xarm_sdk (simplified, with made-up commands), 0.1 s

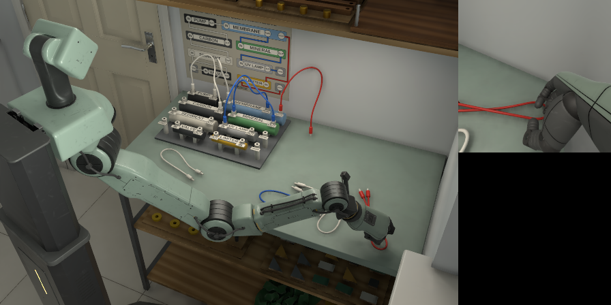R 610 -557 41, 33 19 -92, 35 -93 -7, 13, tips 22 34 128, 23 79 130, 8 52 90, -13 49 79. Base. Camera -414 -946 1249, 55 52 -65, 66 -75 -4
arm.set_servo_cartesian([609.7, -556.8, 40.8, -175.6, -22.1, 18.7])
arm.set_gripper_position(94)
arm.move_thumb(22.1, 33.8, 128.1)
arm.move_index(23.2, 78.9, 130.2)
arm.move_middle(8.1, 52.4, 89.9)
arm.move_ring(-13.3, 48.5, 79.3)
base.move(0.0, 0.0, 0.0)

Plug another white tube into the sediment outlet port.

arm.set_servo_cartesian([616.1, -532.9, 56.2, -173.9, -20.9, 26.4])
arm.set_gripper_position(95)
arm.move_thumb(22.2, 33.5, 128.2)
arm.move_index(22.6, 79.2, 130.1)
arm.move_middle(8.1, 52.4, 90.0)
arm.move_ring(-13.4, 48.5, 79.4)
base.move(-0.1, 0.0, 0.0)
